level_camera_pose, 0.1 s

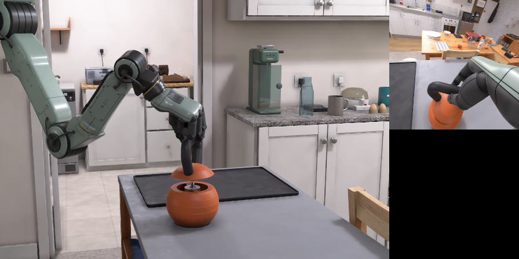R -10 294 1416, 15 93 35, 93 -1 -37, 7, tips 16 37 148, 22 73 151, 8 54 75, -14 52 68. Camera 529, 0 18 98, 100 0 0
R497573604515593535593499463007t500500500i500500500m500500500r500500500

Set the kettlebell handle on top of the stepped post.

R498574603515593534593499463000t507531488i505467486
